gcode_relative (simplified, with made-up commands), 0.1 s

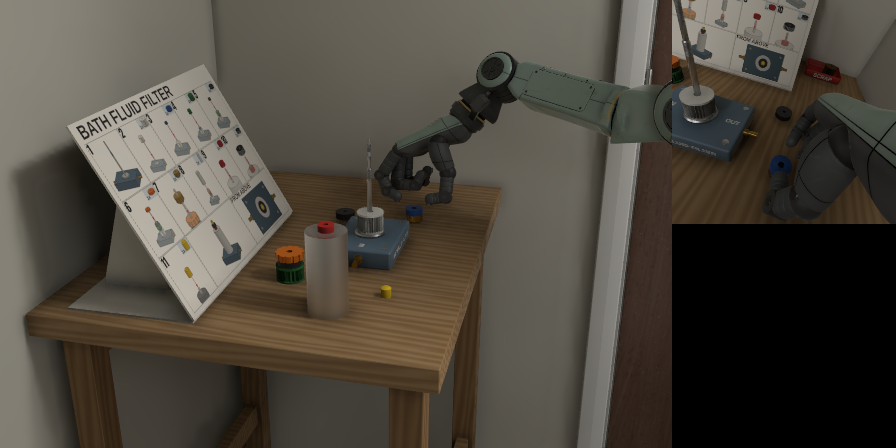R 636 -107 31, 0 35 -94, 100 1 0, 24, tips 22 26 129, 22 86 130, 8 52 89, -13 48 80. Base. Camera 223 1148 522, 38 -85 -37, -92 -40 -2

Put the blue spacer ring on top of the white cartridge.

G91 G1 X0.2 Y0.3 Z-5.1 A0.0 B0.0 C0.0 S23.9
